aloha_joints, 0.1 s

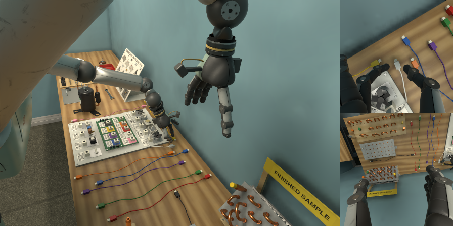R joints 141 20 -127 94 -72 46 66, 541 -147 522, 0 0 -100, 0 100 0, 126, tips 0 -75 145, 23 74 147, 0 74 147, -23 74 147. L joints 46 43 -57 63 -50 -15 146, 662 327 68, 37 -22 -90, -54 -84 -1, 30, tips 0 25 145, 23 -102 129, 0 -23 147, -23 -102 129. Torso joints 927. Base. Camera 262 -538 807, 34 78 -53, 92 -38 5
[0.799, 0.752, -0.996, 1.106, -0.879, -0.254, 2.546, 0.24, 0.000, 0.025, 0.145, 0.023, -0.102, 0.129, 0.000, -0.023, 0.147, -0.023, -0.102, 0.129, 2.462, 0.349, -2.222, 1.640, -1.249, 0.798, 1.144, 1.00, 0.000, -0.075, 0.145, 0.023, 0.074, 0.147, 0.000, 0.074, 0.147, -0.023, 0.074, 0.147, 0.927, 0.000, 0.000, 0.000]

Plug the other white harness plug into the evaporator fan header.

[0.798, 0.752, -0.993, 1.101, -0.878, -0.245, 2.544, 0.25, 0.000, 0.025, 0.145, 0.023, -0.102, 0.130, 0.000, -0.024, 0.147, -0.023, -0.102, 0.130, 2.462, 0.350, -2.222, 1.641, -1.249, 0.797, 1.144, 1.00, 0.000, -0.075, 0.145, 0.023, 0.074, 0.147, 0.000, 0.074, 0.147, -0.023, 0.074, 0.147, 0.927, 0.000, 0.000, 0.000]
